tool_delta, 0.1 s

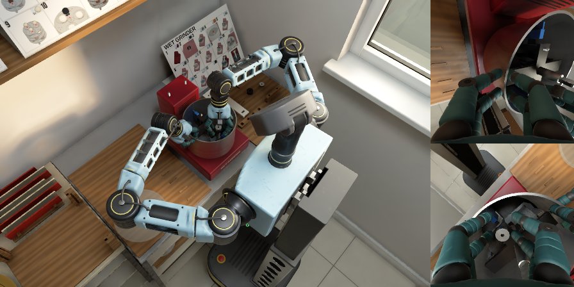R 23 1087 727, 0 98 -20, -100 0 -2, 29, tips 19 -23 131, 19 23 131, -19 23 131, -19 -23 131. L -87 1099 703, 32 89 34, 62 -46 63, 0, tips 19 8 131, 19 -7 131, -19 -6 130, -19 8 131. Base. Camera 1311, 1 85 52, 100 -1 0

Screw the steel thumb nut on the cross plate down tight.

R501498500503499486501t500500500i500501500m500499500r500500500 L500499498499500500500t500480488i499526484m499525484r499468476 B500500500
